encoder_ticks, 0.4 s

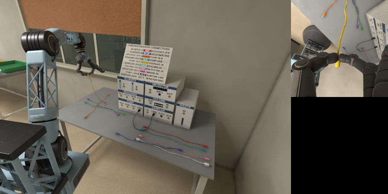R joints -26 25 -14 74 -8 96 65, 689 125 392, -17 -28 -94, 62 -78 12, 0, tips 0 -15 158, 30 117 163, 0 7 160, -30 117 163. Torso joints 395. Base. Camera -340 -492 774, 88 13 -45, 16 -99 4
1755,2327,1892,2885,1956,3140,2793,0,0,-15,158,30,117,163,0,7,160,-30,117,163,395,0,0,2048

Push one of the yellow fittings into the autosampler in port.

1796,2174,1924,3056,1864,2996,2456,0,0,-9,155,30,119,162,0,-1,155,-30,118,163,394,0,0,2048
